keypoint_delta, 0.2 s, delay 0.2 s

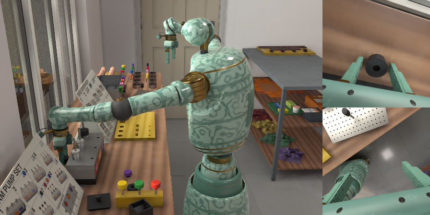R 56 554 2169, 0 100 0, 32 0 95, 110. L -436 808 1396, 0 100 0, -6 0 100, 57. Base. Camera 807, 0 37 93, 100 0 0

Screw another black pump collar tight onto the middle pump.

R500500500 L501500501501500473497499525 B500500500
